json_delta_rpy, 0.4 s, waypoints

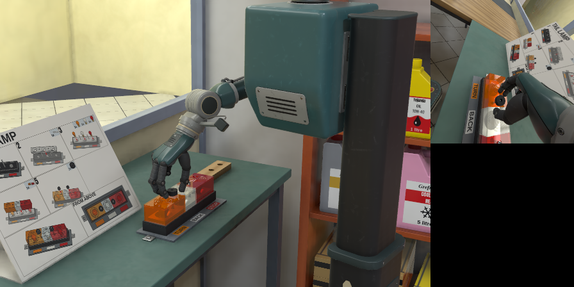R 419 -13 87, 0 -1 -100, 23 97 -1, 36, tips 15 21 124, 24 72 125, 6 72 125, -10 40 66, -21 39 59. Base. Camera -527 954 636, 61 -73 -30, -77 -64 0

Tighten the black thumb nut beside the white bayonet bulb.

{"arm": {"position": {"x": 1.3, "y": 1.4, "z": 0.6}, "rotation": {"roll": 0.5, "pitch": 0.4, "yaw": 39.6}, "thumb": {"thumb_x": 0.0, "thumb_y": -0.8, "thumb_z": 0.3}, "index": {"index_x": 0.1, "index_y": 0.0, "index_z": 0.1}, "middle": {"middle_x": 0.0, "middle_y": -0.4, "middle_z": 0.0}, "ring": {"ring_x": 0.0, "ring_y": -0.1, "ring_z": -0.3}, "little": {"little_x": 0.3, "little_y": 0.0, "little_z": 0.2}}, "base": {"forward": 0.0, "left": 0.1, "turn_left": 0.0}}
